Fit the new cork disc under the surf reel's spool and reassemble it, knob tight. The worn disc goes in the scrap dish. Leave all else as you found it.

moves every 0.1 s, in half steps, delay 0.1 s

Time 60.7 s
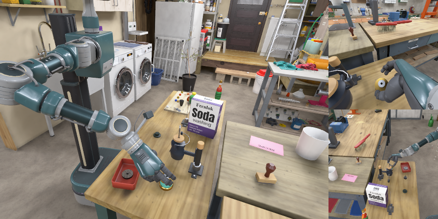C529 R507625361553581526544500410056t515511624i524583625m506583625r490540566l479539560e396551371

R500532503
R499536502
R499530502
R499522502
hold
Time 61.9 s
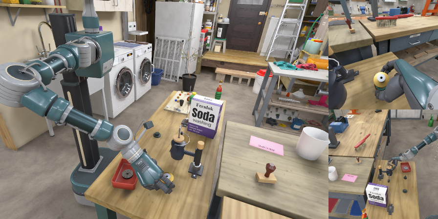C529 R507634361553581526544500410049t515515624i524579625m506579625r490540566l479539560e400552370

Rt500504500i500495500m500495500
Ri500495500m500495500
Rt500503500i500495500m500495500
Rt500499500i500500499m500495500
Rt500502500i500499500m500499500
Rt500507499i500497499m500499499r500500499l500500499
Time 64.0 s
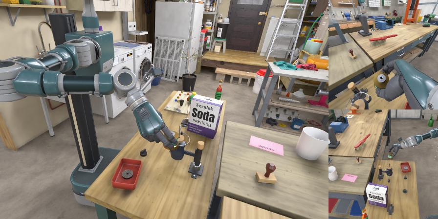C529 R510587368557581512520500402039t515519624i523573625m506573625r490541557l478541552e397549371

R527462570501516498500e568486493
R529476574500514500500
R525492564500512500500
R516508545500508500500
R506516525500504500500
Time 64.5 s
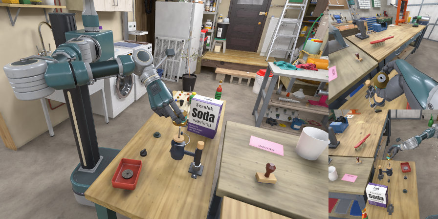C529 R517580385559581504507500400039t515519624i523573625m506573625r490543556l478542551e415547370

R500518513
R498512506
hold
hold
hold
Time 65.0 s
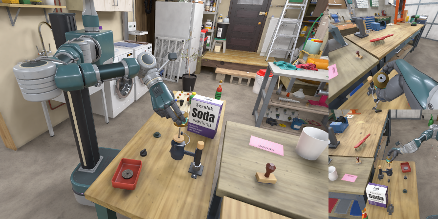C529 R518584387559581503506500400039t515519624i523573625m506573625r490543556l478542551e416548370

R499502502501500506500
R502508501500500510500
R502510501
R499512502
R496514502
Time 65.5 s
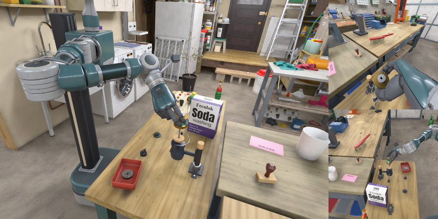C529 R518586387555583503506500400039t515519624i523573625m506573625r490543556l478542551e418548370

R498518503
R498530503
R499542502
R499542502
R498538503
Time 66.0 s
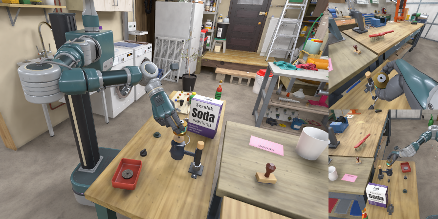C529 R518595386555583503506500400039t515519624i523573625m506573625r490543556l478542551e418550370

R498528503
R499516502
hold
R498500503
hold
hold
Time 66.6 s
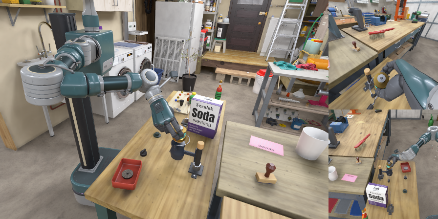C529 R518600387555583503506500400039t515519624i523573625m506573625r490543556l478542551e418551370

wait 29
Rt500511498i500495500
hold
Rt500510499i500496500
Rt500505499i500498499m500498499
Rt500499500i500500499m500501500
Rt500499500i500501500
Rt500498500i500502500m500502500
Rt500498500i499503500m500502500
R499498502t500496500i499504500m500504500
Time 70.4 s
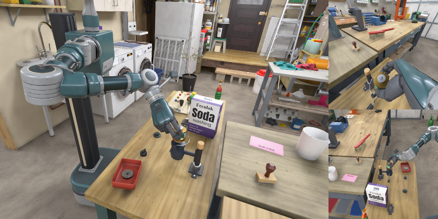C529 R518600387555583503506500400043t515517624i524575625m507575625r490543556l478542551e418551370

R499488502t500493500i500507500m500508500r500500503l501498502
R499474502i500506500r500499504l500499503
R498454503r500498507l501498506
R498438503t500499500i500502500r500499504l500499504
R494428505499502502500r499501504
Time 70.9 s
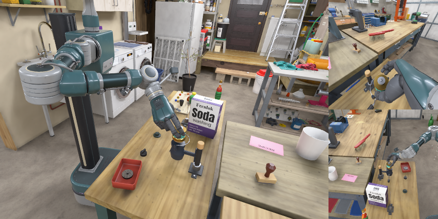C529 R518593387555583503506500400058t515510624i523582625m507583625r490541561l479540555e418549370

R487430508499504504500r500500502l500500502
R465452516500508510500r500500502
R438482526500514517500
R424512531500520523500r500499501l500500502
R424534531502524527500r500499501
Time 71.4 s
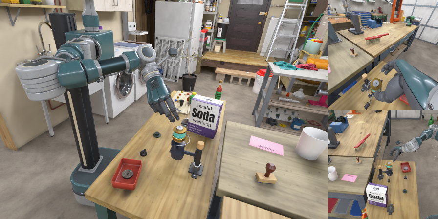C529 R508581390547588499497500400058t515510624i523583625m507583625r490541564l478540558e418547370

R433554530503526530500
R441568526504526531500r500500501e526504502
R452582521507526530500r500500501e528506503
R458590519508526529500
R466598515508524529500
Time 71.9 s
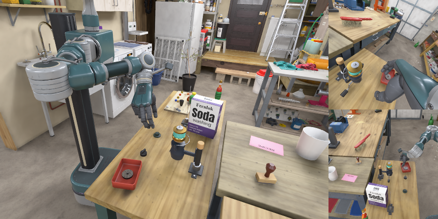C529 R491599396521598494474500404058t515510624i523583625m507583625r490541566l478540560e426549372

R470600513510524527500
R477598510509522522500
R482590507508516516500
R489570504504510511500
R495546504
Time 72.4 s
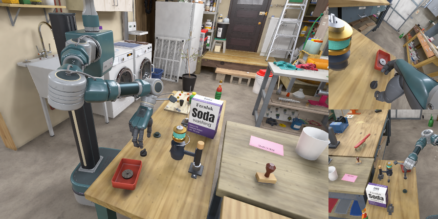C529 R484625398500600500456500410058t515510624i523583625m507583625r490540566l478540560e433557374

R498522503
R499506502
R499500502
hold
Rt500502500i500499500m500499500
R499504502t500506500i500495500m500495500
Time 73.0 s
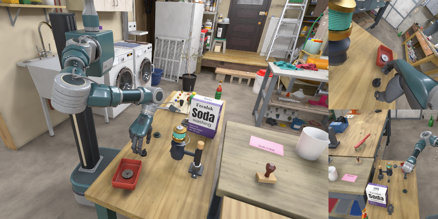C529 R484629399500600500455500411058t515510624i523583625m507583625r490540566l478540560e434558374

R500514503
R500522503t500505500i500495500m500495500
R499526502t500504500i500495500m500495500
R499524502t500504500
R498518503i500499500m500498500r500500499
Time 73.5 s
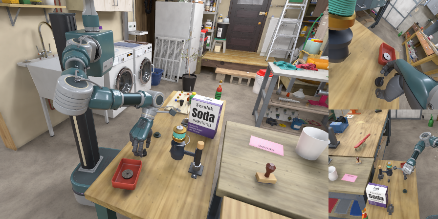C529 R484635399499600500455500411043t515518624i523575625m507575625r490540566l478540560e435561375

R499510502t500499500r500499500
R499504502t500501500i500499500m500499500
Rt500505499i500497500m500497499r500500499l501500499
Rt501500500i500501500m500499500r500501500l501499500
Rt500500501i501500500m500499500
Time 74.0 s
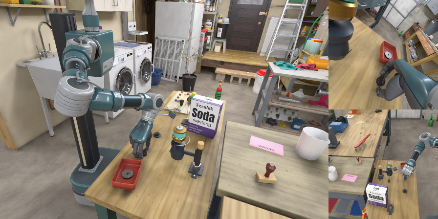C529 R484637399499600500455500411038t515521624i523575625m507573625r490540565l479539559e435561375

Rt500503500i500496500m500496500r500500501
Rt500504500i500496500
Rt500505500i500495500m500495500
Rt500504500i500496500m500496500
Rt500504500i500496500m500496500
Rt500504500i500496500m500495500
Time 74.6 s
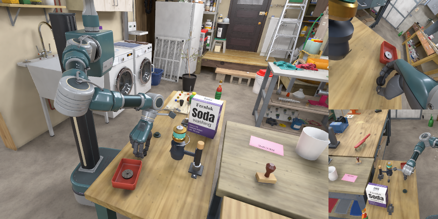C529 R484637399500600500455500411028t515525624i524569625m507567625r490540566l479539560e435561375

Rt500501500i500496500m500501500
Rt500499500i500496500m500501500
Rt500502500i499500500m500499500
Rt500508498i500499499m500496499r500500499l500500499
Rt501511498i500498499m500494499r500500497l500500497
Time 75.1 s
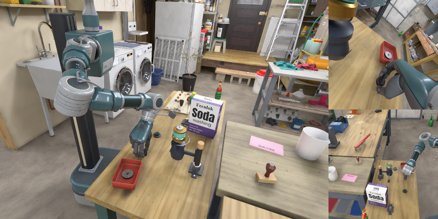C529 R484637399500600500455500411026t515525625i523566626m507566625r490540566l479539560e435561375

R499498502t500508498m500496499
R499488502i499496499r500500497
R499476502t500508498m499495498r500500497l501501497
R502454501500492500500t500509498i499495499
R506432499500482500500r500500497
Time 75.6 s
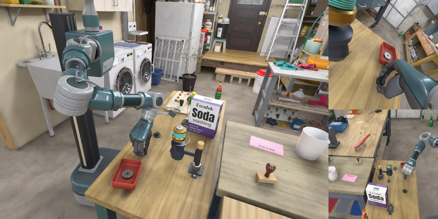C529 R484633399500600500456500410024t515527624i523566625m506566625r491540562l479539556e434559374

R508424499500474500500m500495498r500500497l500500498
R512426497500466500500t501510498l500500498
R515432496498462499500r499501497l500500498
R515436496498462499500l500501498e476472492
R515438496500462500500m500495498
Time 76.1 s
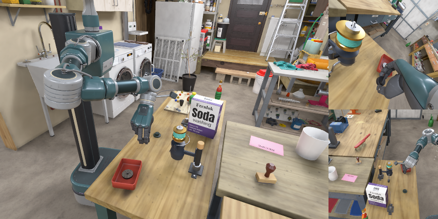C529 R488614397500600500483500401023t516527624i524566625m506565625r490540558l479540553e428552372

R518440496500462500500t500511497r500501499l500501499
R521444496498462499500r500501499l500501499
R522446494498464499500i499495499m500494498
R523448492500464500500r500502499
R526450492500462500500t500511497
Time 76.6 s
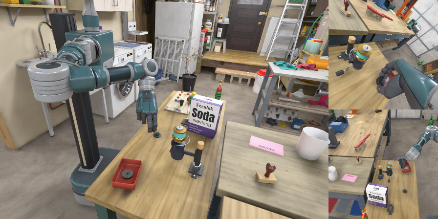C529 R493599395500600500518500402023t515527624i523566625m506566625r490542556l478541551e422548371

R532454491498462499500
R534458491498462499500t500512497i500494498
R536462489500462500500
R540466487501462498500t501512497
R545472486500462497500
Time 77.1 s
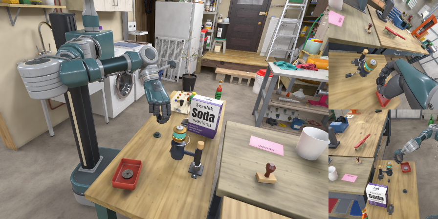C529 R503588392499600500552500414023t515527624i524565625m507566625r490543556l478541551e419546370

R549478484498462499500
R552486484498464499500
R555496484500464497500
R541510488501472498500
R519520494500486500500
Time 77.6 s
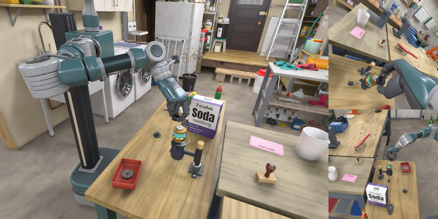C529 R517584387500600500578500437023t515527624i524565625m507566625r490543556l478541551e421546371

R506518499
hold
hold
R498500503
hold
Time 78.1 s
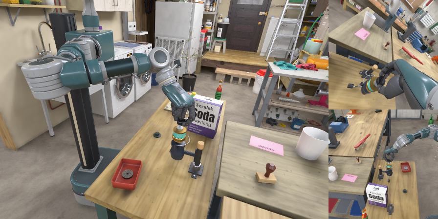C529 R519587387500600500580500440023t515527624i524565625m507566625r490543556l478541551e422546371

hold
R498498503
hold
R498498503
R498498503500498500500
hold
R499500502498500499500
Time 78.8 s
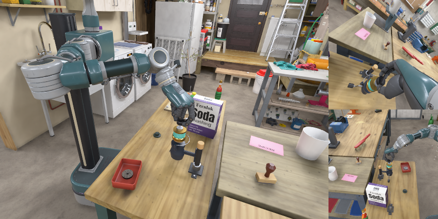C529 R519588387500600500580500440023t515527624i524565625m507566625r490543556l478541551e422546371

R499504502497500500500
R496508502497500500500
R496510502497500500500
R498510503
R499510502
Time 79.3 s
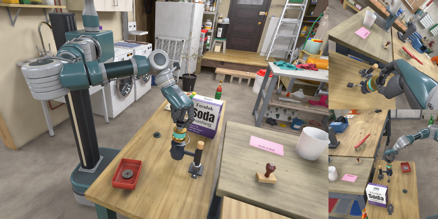C529 R519590387499600498580499440023t515527624i524565625m507566625r490543556l478541551e422547371

R499510502500506500500
R499504502500520500500e512494504
R498502503500532500500
R498502503500538500500t502512497i498494499m499493498
R498500503500538500500
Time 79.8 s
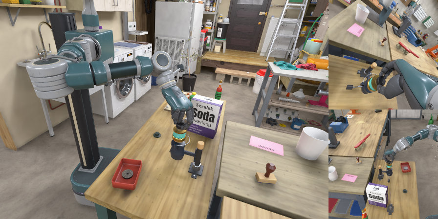C529 R519591387500600498566499425023t515528624i524565625m506566625r490543556l478541551e426546371

R498500503499538502500
R498502503499540502500
R498502503502540501500
R498500503502538501500
R498502503500538503500
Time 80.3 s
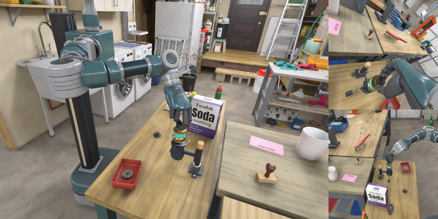C529 R519591387499600499536499407023t516527624i523566625m506565625r490543556l478541551e435546374

R498502503499538502500
R498500503500538500500e532496514
R498500503502534501500
R498500503502520501500
hold
